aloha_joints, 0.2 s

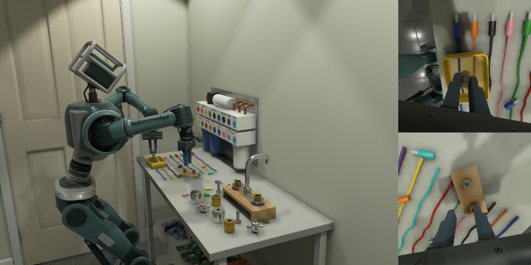R joints 102 19 -110 94 -80 73 117, 454 -44 870, 0 -1 -100, -70 -71 0, 29. L joints 111 54 -119 131 -88 73 148, 337 199 879, 0 0 -100, 97 -26 -1, 14. Torso joints 335. Base. Camera -94 -1651 1444, 35 91 -24, 93 -36 -3
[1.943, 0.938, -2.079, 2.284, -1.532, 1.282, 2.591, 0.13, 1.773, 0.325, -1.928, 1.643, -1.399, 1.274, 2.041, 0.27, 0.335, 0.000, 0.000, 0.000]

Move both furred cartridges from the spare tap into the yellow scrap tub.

[1.944, 0.941, -2.079, 2.284, -1.532, 1.283, 2.588, 0.00, 1.760, 0.398, -1.945, 1.622, -1.414, 1.271, 1.952, 0.27, 0.335, 0.000, 0.000, 0.000]
